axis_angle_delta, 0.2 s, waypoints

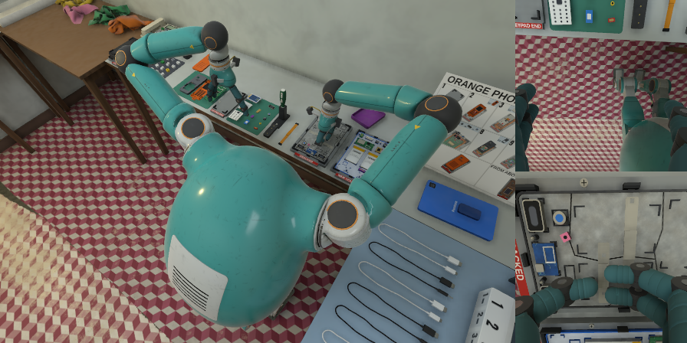R 454 -7 21, 1 2 -100, 100 5 1, 5, tips 0 -12 128, 12 11 129, -12 11 130. L 277 279 200, 0 0 -100, 0 -100 0, 126, tips 0 75 145, 12 -74 147, -12 -74 147. Base. Camera -213 -258 827, 42 38 -82, 59 -80 -6

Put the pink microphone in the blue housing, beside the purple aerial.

right position: -1.4 1.6 0.5; rotation: 0.37 0.10 0.92 8.1; gripper: 0.0; thumb: 0.0 0.2 -0.1; index: 0.0 -0.2 -0.1; middle: 0.0 -0.2 -0.1
left position: 0.0 0.0 0.0
base: 0.0 0.0 0.0
